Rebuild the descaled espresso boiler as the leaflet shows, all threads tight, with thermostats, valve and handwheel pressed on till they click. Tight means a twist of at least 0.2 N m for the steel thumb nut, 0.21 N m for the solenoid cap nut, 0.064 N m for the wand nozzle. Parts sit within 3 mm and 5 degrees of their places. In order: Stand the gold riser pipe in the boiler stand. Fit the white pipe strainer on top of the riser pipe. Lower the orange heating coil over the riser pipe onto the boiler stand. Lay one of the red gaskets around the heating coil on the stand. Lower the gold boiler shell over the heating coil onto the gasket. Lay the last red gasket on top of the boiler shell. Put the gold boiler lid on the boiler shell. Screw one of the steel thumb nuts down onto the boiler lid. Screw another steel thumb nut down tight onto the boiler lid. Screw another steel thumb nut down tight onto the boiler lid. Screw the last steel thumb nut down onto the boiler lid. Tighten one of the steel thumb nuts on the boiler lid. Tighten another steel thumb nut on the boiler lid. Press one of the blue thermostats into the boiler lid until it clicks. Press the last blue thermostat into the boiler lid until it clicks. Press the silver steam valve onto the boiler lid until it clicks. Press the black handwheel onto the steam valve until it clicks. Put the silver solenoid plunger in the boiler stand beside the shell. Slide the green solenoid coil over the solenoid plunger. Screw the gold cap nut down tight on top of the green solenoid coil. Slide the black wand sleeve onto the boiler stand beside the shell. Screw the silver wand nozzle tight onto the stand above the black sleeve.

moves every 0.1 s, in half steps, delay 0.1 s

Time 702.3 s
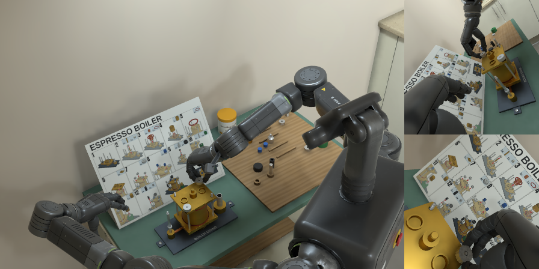C541 R484782516497600502415496552012t512533623i523563625m506557623r490543556l478541551e571719547 L423767464519596521439528426096t515512623i521394624m504394625r487393622l472396602e460733397

R498496492
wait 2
Rt515525489i498482493
Rt513520492i498485494
R498496495497494501500t505508498i499494498m500499500
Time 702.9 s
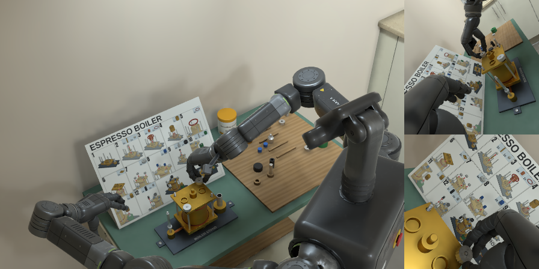C541 R484782516497600503417496555011t512534623i523563625m506557623r490543556l478541551e570720547 L423767464519596521439528426096t515512623i521394624m504394625r487393622l472396602e460733397

R501496498497490501500t500499500i499500500m500501500
R502496501500492500500t500499500i499501500m500502500
Rt500498500i500502500m500503500
R501496498500498500500t500498500i500502500m500503500
